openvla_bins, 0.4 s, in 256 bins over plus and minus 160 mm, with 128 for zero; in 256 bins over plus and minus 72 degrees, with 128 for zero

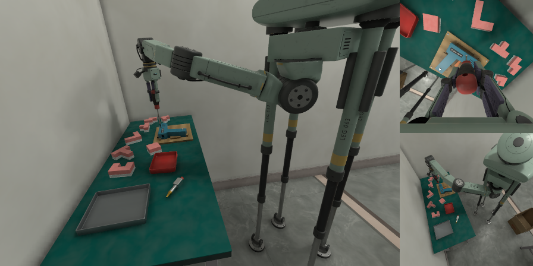R -232 -183 945, 7 91 40, -66 -26 71, 31. Base. Camera 414, -7 -91 -41

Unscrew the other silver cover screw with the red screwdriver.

128 128 129 134 211 165 48 128 128 128
